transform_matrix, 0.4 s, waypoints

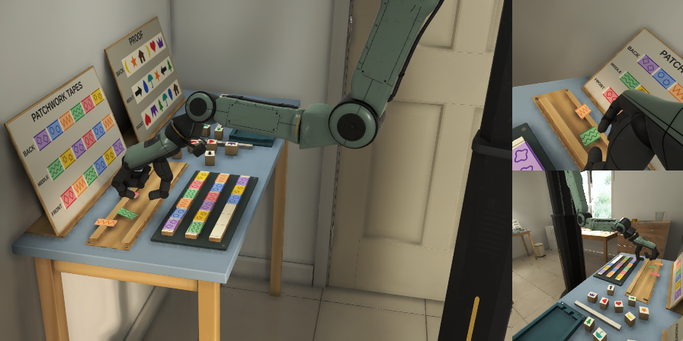R 636 132 846, 12 3 -99, 82 56 12, 15, tips 22 32 129, 23 80 130, 8 52 90, -13 49 80. Base. Camera -183 1212 1565, 40 -81 -43, -89 -45 3
matrix: -0.564 0.817 0.119 0.636 0.825 0.565 0.030 0.132 -0.043 0.116 -0.992 0.846; gripper: 0.015; thumb: 0.022 0.032 0.129; index: 0.023 0.080 0.130; middle: 0.008 0.052 0.090; ring: -0.013 0.049 0.080
base: 0.000 0.000 0.000

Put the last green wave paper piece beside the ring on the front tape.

matrix: -0.869 0.473 0.142 0.654 0.482 0.876 0.030 0.141 -0.110 0.095 -0.989 0.841; thumb: 0.022 0.032 0.128; ring: -0.013 0.048 0.079
